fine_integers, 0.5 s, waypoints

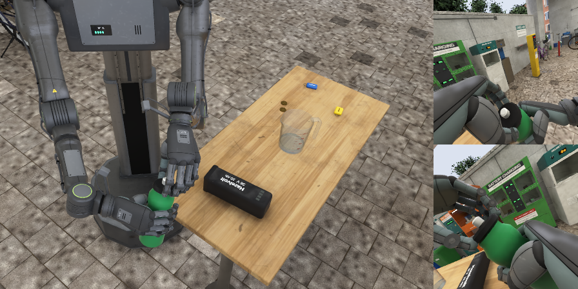R 723 150 155, -45 81 -39, 85 52 10, 17, tips 17 35 145, 24 73 146, 5 67 147, -15 75 144, -33 96 129. L 724 138 253, 30 -30 -91, -95 -20 -24, 53, tips 19 -20 148, 25 -92 149, 5 -90 149, -15 -83 145, -33 -86 130. Camera 1357 141 1042, -69 14 -71, 14 99 6
72349,15008,15520,-9492,-18190,-7496,1684,1748,3505,14469,2421,7281,14566,484,6658,14675,-1472,7527,14409,-3321,9613,12935,72375,13766,25273,23133,-19611,6655,5277,1919,-2018,14776,2522,-9152,14922,512,-8998,14886,-1479,-8311,14469,-3317,-8577,12973

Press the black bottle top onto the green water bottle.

72303,15382,16360,-9546,-18477,-7509,205,2233,7409,12927,2427,5855,14175,544,5856,14373,-1401,7097,14323,-3218,9098,13012,72740,13550,23943,23188,-19581,6686,3796,2313,-6759,13181,2402,-6236,14132,491,-7324,14424,-1481,-8306,14473,-3310,-8562,12972
